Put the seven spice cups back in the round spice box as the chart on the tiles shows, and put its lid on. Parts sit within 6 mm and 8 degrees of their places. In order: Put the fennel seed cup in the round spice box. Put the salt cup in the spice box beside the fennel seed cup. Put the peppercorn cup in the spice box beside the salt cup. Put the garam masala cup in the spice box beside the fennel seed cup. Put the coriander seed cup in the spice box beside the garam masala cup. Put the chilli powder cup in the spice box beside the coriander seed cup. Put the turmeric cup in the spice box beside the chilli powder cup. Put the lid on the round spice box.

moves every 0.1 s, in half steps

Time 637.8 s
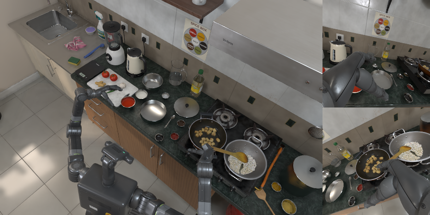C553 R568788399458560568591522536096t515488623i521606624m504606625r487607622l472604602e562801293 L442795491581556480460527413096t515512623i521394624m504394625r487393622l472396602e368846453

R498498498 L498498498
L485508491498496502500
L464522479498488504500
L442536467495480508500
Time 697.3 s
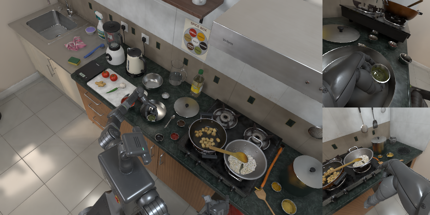C553 R582785332499571570600500501072t515488623i515605624m506544575r490540566l478539560e554818256 L501867501501561421400500499034t516486624i515420625m506455563r490457555l478458551e439830475

L500502500
hold
Lt500488499
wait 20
Lt499488499
hold
Lt499492499i500508499
Lt500498500i500502500
Lt500501500i500499500
Lt500501500i500499500
Lt500502500i500498500
Lt500502500i500498500
Lt500503500i500497500
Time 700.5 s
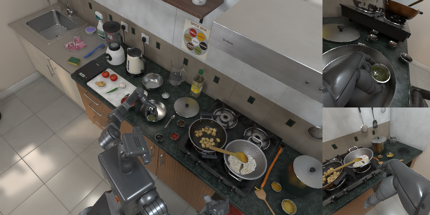C553 R582785332499571570600500501072t515488623i515605624m506544575r490540566l478539560e554818256 L501867501501561421400500499039t515490625i515417625m506455563r490457555l478458551e439830475

Lm500501504r500501504l500501503
Lm500502507
Lm500502507r500502506l501502506
L500494500m500500506r500501504l500501503
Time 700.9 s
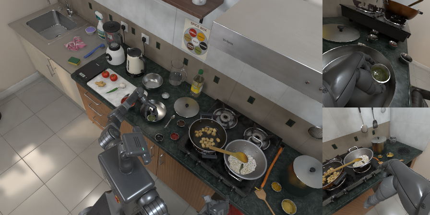C553 R582785332499571570600500501072t515488623i515605624m506544575r490540566l478539560e554818256 L501867501501561421400500499041t516492625i515415625m506457570r490459561l478460556e439830475

L500480500m500500505r500500504l500500503
L500466500r500500503l500500502
L500456500
L500454502500498500500r500500502l501500501
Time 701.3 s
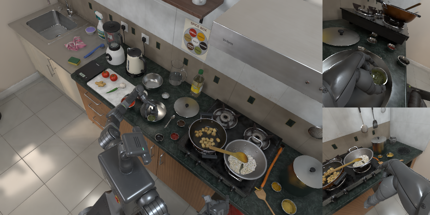C553 R582785332499571570600500501072t515488623i515605624m506544575r490540566l478539560e554818256 L501860501501562421400500499041t516492624i515415625m506457574r490459565l478460558e437830475

L502452506502492500500l501500501
L503458514504484500500r500500501
L508468529506474500500l500501501
L511480539506466500500e466492499
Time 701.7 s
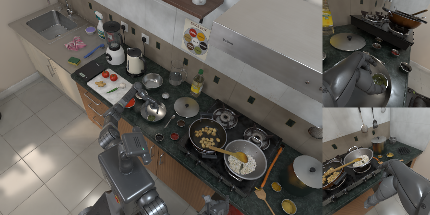C553 R582785331499571570600500501072t515488623i515605624m506544575r490540566l478539560e554818256 L502853505511564424401500486041t516492624i515415625m506457574r490459566l479461559e433828475

L511488543506460500500e462496495
L511492541508460501500
L509494537508460503500
L509494535508460503500
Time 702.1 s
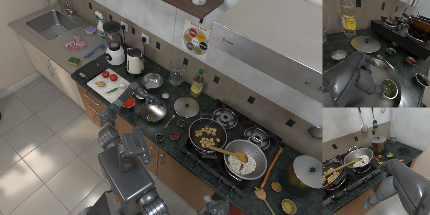C553 R582785332499571570600500501072t515488623i515605624m506544575r490540566l478539560e554818256 L505852513530568433409500459041t516492624i515415625m506457574r490459566l478461560e426828474

L509496533506460504500
L509496533506462504500
L512498531508462505500
L512498531508460505500
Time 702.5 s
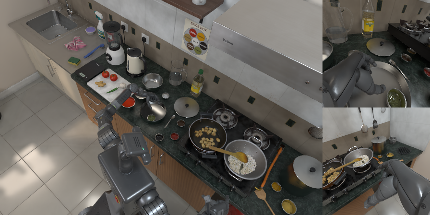C553 R582785332499571570600500501072t515488623i515605624m506544575r490540566l478539560e554818256 L507851520544572447423500436041t516492624i515415625m506457574r490459566l478461560e419828472

L510498531506460504500
L510498531505460506500
L510498529505460506500
L512498529505462506500
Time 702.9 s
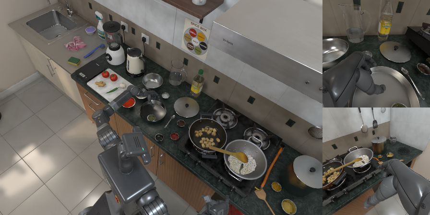C553 R582785331499571570600500501072t515488623i515605624m506544575r490540566l478539560e554818256 L509851527554576463443500418041t516492624i515415625m506457574r490459566l478461560e415827470

L512498529503462506500
L514498529503460506500
L514498529503460508500
L514498529503460508500
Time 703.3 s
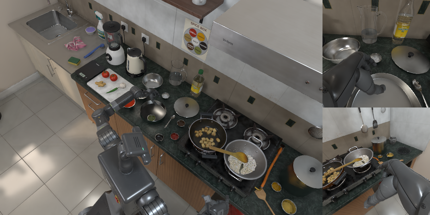C553 R582785331499571570600500501072t515488623i515605624m506544575r490540566l478539560e554818256 L512851533558579480467500406041t516492624i515415625m506457574r490459566l479461560e414826471

L514498529501460508500
L515500531501460508500
L515498533501460508500
L515498535501460508500
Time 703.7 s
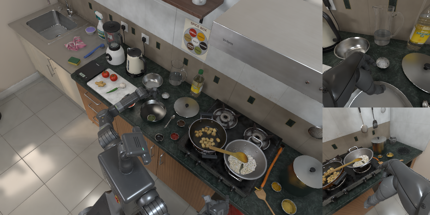C553 R582785331499571570600500501072t515488623i515605624m506544575r490540566l478539560e554818256 L514851540557582497494500400041t516492624i515415625m506457574r490459566l479461560e421829472

L517500536499460508500
L519502538499462508500
L521502540499462508500
L521504540499462508500
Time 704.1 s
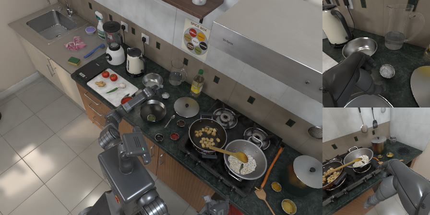C553 R582785331499571570600500501072t515488623i515605624m506544575r490540566l478539560e554818256 L518851549552585511521500402041t516492624i515415625m506457574r490459566l479461560e435831473

L523508534500470506500
L520510528500478506500
hold
hold
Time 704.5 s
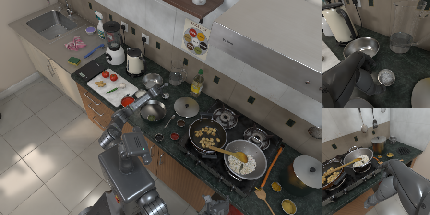C553 R582785332499571570600500501072t515488623i515605624m506544575r490540566l478539560e554818256 L521853554547587517534500406041t516492624i515415625m506457574r490459566l479461560e446831474

hold
hold
hold
hold
L510516505t500502500i500498500
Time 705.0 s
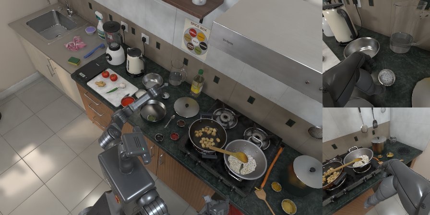C553 R582785331499571570600500501072t515488623i515605624m506544575r490540566l478539560e554818256 L521853554547587517533500406041t516492624i515415625m506457574r490459566l479461560e446831474

L517532507t500504500i500495500
L521544508i500496500
L521540508500498500500
L519536508
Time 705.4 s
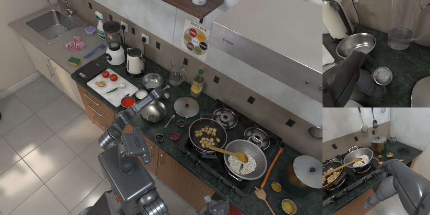C553 R582785332499571570600500501072t515488623i515605624m506544575r490540566l478539560e554818256 L525861555547587517534500406047t515495625i515411625m506457574r490459566l479461560e450832473

L518528505
L514526505
L512522503
L506512502
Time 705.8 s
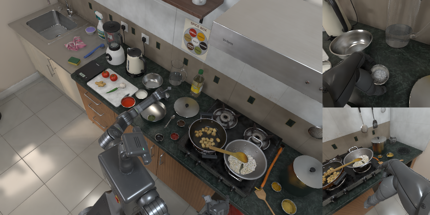C553 R582785332499571570600500501072t515488623i515605624m506544575r490540566l478539560e554818256 L528866556547587517534500406047t515495625i515411625m506457574r490459566l479461560e454833472

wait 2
L500498500
hold
Lt500498500i500502500
Lt500496500i500505500
Lt500496500
Lt499496500i500505500
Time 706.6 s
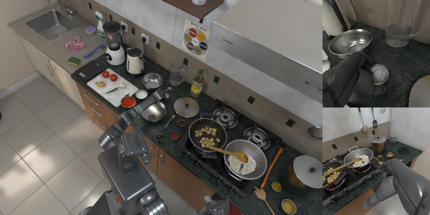C553 R582785332499571570600500501072t515488623i515605624m506544575r490540566l478539560e554818256 L528866556547587517534500406042t516492625i515415625m506457574r490459566l479461560e455833472

Lt499496500i500505500
Li500505500
Lt500497500i500505500
Lt500501500i500501500
Lt501496500i501504500m500500499r500500499l500500499
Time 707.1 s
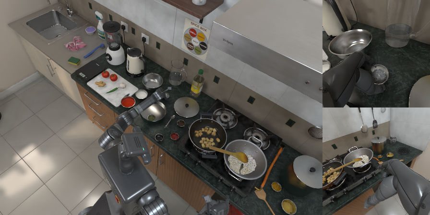C553 R582785332499571570600500501072t515488623i515605624m506544575r490540566l478539560e554818256 L528866556547587517534500406037t515490625i515420625m506457574r490459566l478461560e455833472

Lt501491499i501508499m500500497r500500497l501500498
L500496500t501488499i501511499l501499497
L500482500500502500500m500500497r500500497e493492507
L500462498500504500500t501488499i501513499m500500497r500500497l501500497e487486513
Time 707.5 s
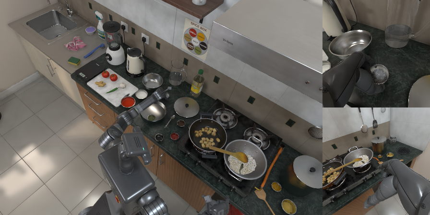C553 R582785332499571570600500501072t515488623i515605624m506544575r490540566l478539560e554818256 L528865556547587517533500406034t515488624i515421625m506457570r490459562l479460556e454833472

L499446486500516500500m500500497r500500497l500500498
L500442472500528500500m500500497r500500497l500500498
L499446460500536500500t500487499m500500497r500500497l500500498
L497452458500538498500
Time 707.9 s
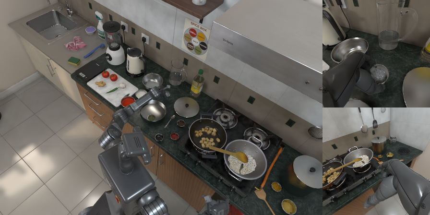C553 R582785332499571570600500501072t515488623i515605624m506544575r490540566l478539560e554818256 L528854550549587508515501401034t515488624i515421626m506457566r491460559l479460553e447830475

L491464457498540500500m500500497r499499498l500499498
L487468457498540500500
L485474457498540500500
L483478459500540498500t501487499m500499499r500499499l500499499
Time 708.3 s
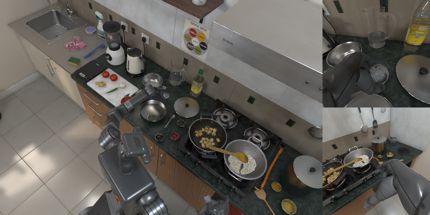C553 R582785332499571570600500501072t515488623i515605624m506544575r490540566l478539560e554818256 L526848540549587493487500401034t515488624i515421626m506457564r490459557l478459552e437828476

L481482458500540498500
L477484460500540500500
L475488460498540500500m500499499r500499499
L473492462498540500500
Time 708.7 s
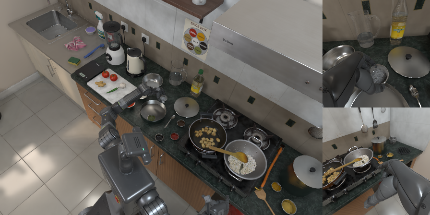C553 R582785331499571570600500501072t515488623i515605624m506544575r490540566l478539560e554818256 L521845532546586480461500408035t515488624i515421626m506455563r490458556l478459551e427825476

L471496462500538500500
L467498461500540500500
L463502463500540500500
L461508465498540500500
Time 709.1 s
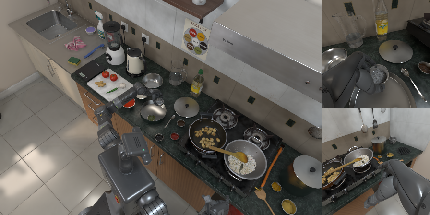C553 R582785331499571570600500501072t515488623i515605624m506544575r490540566l478539560e554818256 L514846523539587469437500422035t515488624i515421626m506455562r490457556l478459551e419823475

L457512464500540500500
L455518464500540500500
L460524471500532500500
L468528477498524500500e481500490
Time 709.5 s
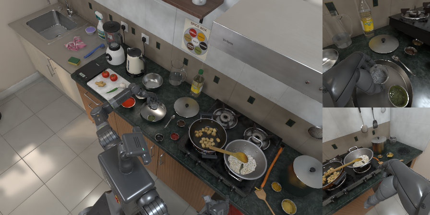C553 R582785331499571570600500501072t515488623i515605624m506544575r490540566l478539560e554818256 L505850517530587460420500440035t515488624i515421626m506455562r490457556l478459551e413822473

L481520488498514500500
hold
L500500500
hold
hold
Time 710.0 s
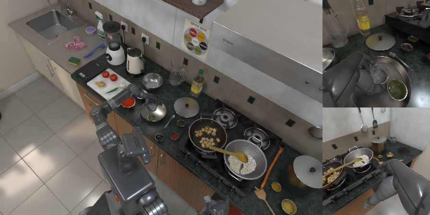C553 R582785331499571570600500501072t515488623i515605624m506544575r490540566l478539560e554818256 L503852515529586458418500443035t515488624i515421626m506455562r490457556l478459551e411822472

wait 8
Lt502487499i500512498
hold
hold
hold
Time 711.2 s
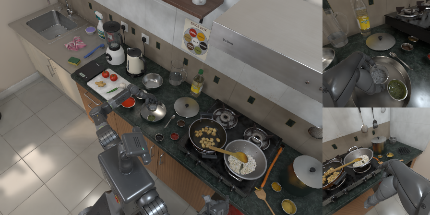C553 R582785331499571570600500501072t515488623i515605624m506544575r490540566l478539560e554818256 L503852515529586458418500443035t516488624i514421625m506455562r490457556l478459551e411822472

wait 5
Lt500487499i502512499
hold
hold
L502516498502500500500
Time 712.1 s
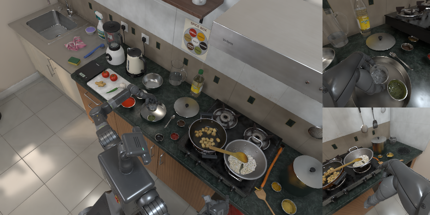C553 R582785331499571570600500501072t515488623i515605624m506544575r490540566l478539560e554818256 L503852515529586458418500443035t515488624i515421626m506455562r490457556l478459551e411822472

L504532498
L502538498
L502534500
L502532500
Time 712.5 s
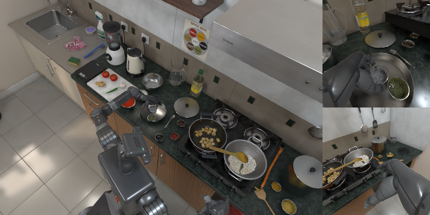C553 R582785331499571570600500501072t515488623i515605624m506544575r490540566l478539560e554818256 L503858515529587459418500443035t515488624i515421626m506455562r490457556l478459551e412825471

L502530500
L500526500
L500520500
L502516500
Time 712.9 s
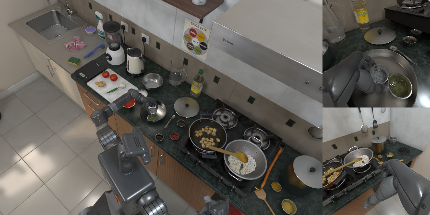C553 R582785331499571570600500501072t515488623i515605624m506544575r490540566l478539560e554818256 L503864515529587459418500443035t515488624i515421626m506455562r490457556l478459551e412827469

L502514500
hold
hold
Lt499488499
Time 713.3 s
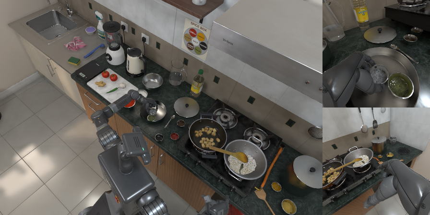C553 R582785331499571570600500501072t515488623i515605624m506544575r490540566l478539560e554818256 L503866515529587459418500443035t515488624i515421626m506455562r490457556l478459551e413828469

hold
hold
Lt501491499i501509499
Lt500498500i500503500
Lt501501500i500499500
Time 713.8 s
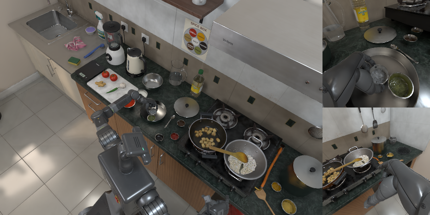C553 R582785331499571570600500501072t515488623i515605624m506544575r490540566l478539560e554818256 L503866515529587459418500443037t514489624i515421626m506455562r490457556l478459551e413828469

Lt501501500i500498500
Lt500502500i500498500
Lt500502500i500498500
Lt500503500i500497500
Lt500501500i500496500m500501504r500500503l500500502
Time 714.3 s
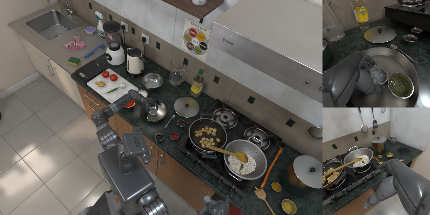C553 R582785331499571570600500501072t515488623i515605624m506544575r490540566l478539560e554818256 L503866515529587459418500443041t514492624i515417626m506455562r490457556l478459551e413828469

L502496500m500502507r500501504l500501503
L502484500i500499500m500502507r500503504l501503504
L502470500t501500500m500500506r500502505l501502505
L500458500m500500505r500501505l500500503
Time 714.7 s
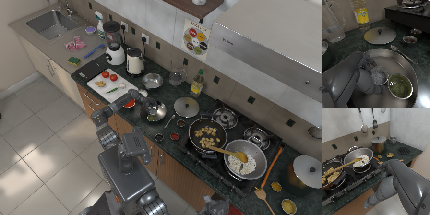C553 R582785332499571570600500501072t515488623i515605624m506544575r490540566l478539560e554818256 L503863515529587459418500443042t515492624i515415626m506457571r490460561l479461556e412827470

L502454498r500499503l500499503
L505452490502504502500m500500502r500500502l500500502
L510454473502508502500r500500502
L519464441504516504500
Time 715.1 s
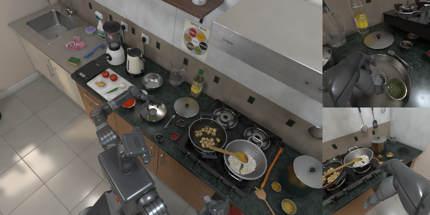C553 R582785332499571570600500501072t515488623i515605624m506544575r490540566l478539560e554818256 L504854513527587459416500445042t515492624i515415626m506457574r490460565l478461559e411823471

L527476412506526504500
L531488394508532505500
L531492392510534505500
L531496390512536505500
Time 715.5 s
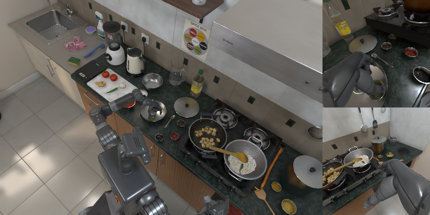C553 R582785331499571570600500501072t515488623i515605624m506544575r490540566l478539560e554818256 L509851493516590460407500463042t515492624i515415626m506457574r490460566l478461559e410822471

L529494392512538503500
L527494392510536503500
L525494396508530503500
L519502417506522502500
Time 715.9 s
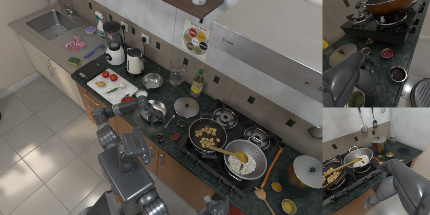C553 R582785331499571570600500501072t515488623i515605624m506544575r490540566l478539560e554818256 L514850472504594465401499486042t515492624i515415626m506457574r490460566l478461559e414824472

L513508441504514500500
L507508468
hold
hold
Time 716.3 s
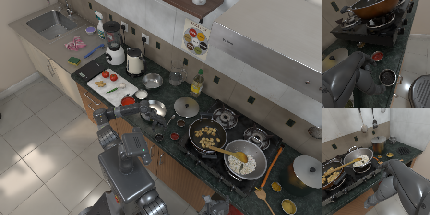C553 R582785331499571570600500501072t515488623i515605624m506544575r490540566l478539560e554818256 L515851463502594467400499492042t515492624i515415626m506457574r490460566l478461559e416826472

hold
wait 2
L500518496t500504500i500496500
L501536488498500500500
L501548484
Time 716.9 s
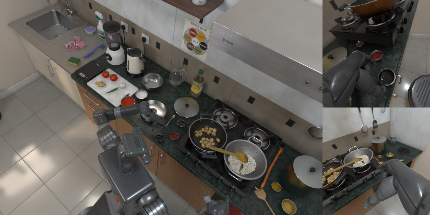C553 R582785331499571570600500501072t515488623i515605624m506544575r490540566l478539560e554818256 L515854462502594466400499492046t515495624i515412626m506457574r490460566l478461559e415827471

L503546484
L503540486
L501536488
L501530490
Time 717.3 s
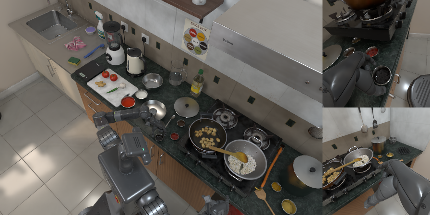C553 R582785331499571570600500501072t515488623i515605624m506544575r490540566l478539560e554818256 L516863459502594466400500492047t515496624i515411626m506457574r490460566l478461559e414831468

L501526492
L502514496
hold
hold
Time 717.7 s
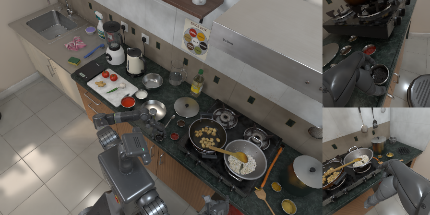C553 R582785331499571570600500501072t515488623i515605624m506544575r490540566l478539560e554818256 L516866458502594466400500492046t515495624i515411626m506457574r490460566l478461559e414832467

hold
Lt500498500i500501500
Lt500495500i500503500
hold
Lt500496500i500504500
Lt500496500i500503500
Lt500496500i500504500
Lt500496500i500504500
Lt500497500i500504500
Lt500501500i500501500
Lt500496500i500505500m500500499r500500499
Lt501491499i501509499m500500497r500500497l501500497
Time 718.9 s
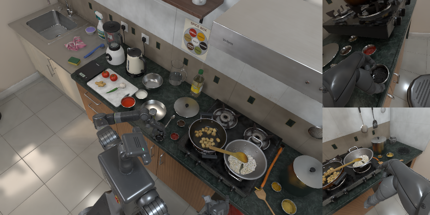C553 R582785331499571570600500501072t515488623i515605624m506544575r490540566l478539560e554818256 L516866458502594466400500492035t515488624i515419626m506457574r490460565l478461559e414832467

Lt501488499i501510499
L500498502m500500497r500500497
L500482502500498500500t501487499i501512499m500500497r500500497l501499498
L502462504500496500500m500500497r500500497l501499498
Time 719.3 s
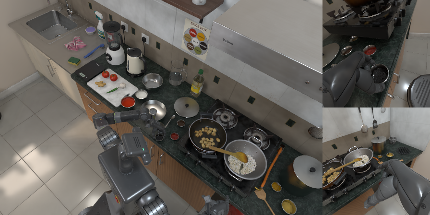C553 R582785331499571570600500501072t515488623i515605624m506544575r490540566l478539560e554818256 L516864458503594466400499491034t515487624i515419625m506457569r490460561l479460555e414832467

L503444518500484498500m500500497r500500497l500500498
L503438536500472500500t500488499m500500497r500500497l500500498
L500446550500464500500
L501458556500462500500m500500497r500499498l500499498
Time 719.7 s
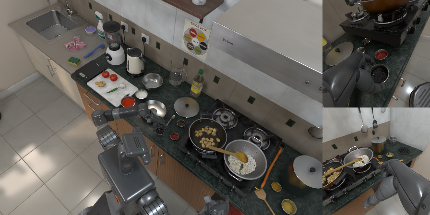C553 R582785331499571570600500501072t515488623i515605624m506544575r490540566l478539560e554818256 L516853466510594467404500472034t515487625i515419625m506457566r491460558l479460553e413827470

L501468560500460500500
L501474558500460500500
L499480558500460500500m500499498r499499499l500499499
L497486558500460500500
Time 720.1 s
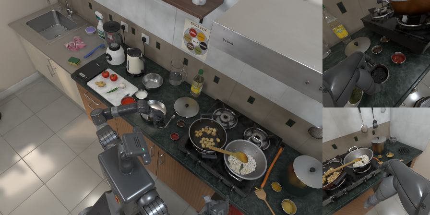C553 R582785331499571570600500501072t515488623i515605624m506544575r490540566l478539560e554818256 L516848477519594471415500447034t515487625i515419625m506456563r490459557l478459551e411825471

L497490558500460500500
L497494558500460500500t501488499m500499500r500499499
L497496560500460500500
L497500562500460502500
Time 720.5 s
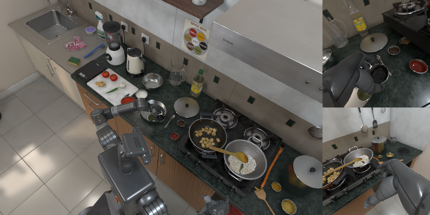C553 R582785331499571570600500501072t515488623i515605624m506544575r490540566l478539560e554818256 L516847489526594477433500426035t515487625i515419625m506455563r490458556l478458551e412825471

L497504566500460500500
L496510568500462500500
L495518560502466500500
L496524548502474502500
